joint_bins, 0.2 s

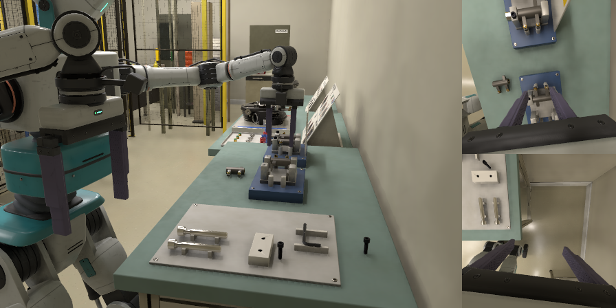R joints 108 66 -89 105 -78 105 -139, 421 -340 1029, 0 0 -100, 0 -100 0, 128. L joints 88 49 -74 72 85 -104 -59, 545 371 974, 0 -1 -100, 99 16 0, 57. Torso joints 337. Base. Camera 823 -803 1282, -34 90 -28, 94 35 0

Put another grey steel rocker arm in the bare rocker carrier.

129 127 129 127 129 129 128 255 135 142 123 161 136 121 150 113 125 128 128 128
